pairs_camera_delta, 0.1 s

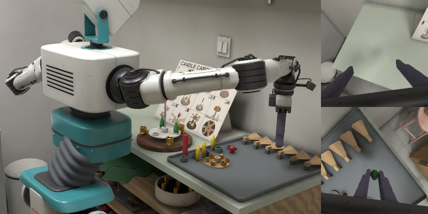R 401 114 1450, -1 96 28, -23 27 -94, 24. L -295 -99 1981, 23 71 66, 88 15 -46, 128. Base. Camera 618, 2 -96 -28

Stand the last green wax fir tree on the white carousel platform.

R: position x=-44 y=-22 z=+20 rotation rx=+0.1 ry=-1.0 rz=+0.2 grip=-2 | L: position x=+0 y=+0 z=+0 | base forward=+0 left=+0 turn_left=+0.0
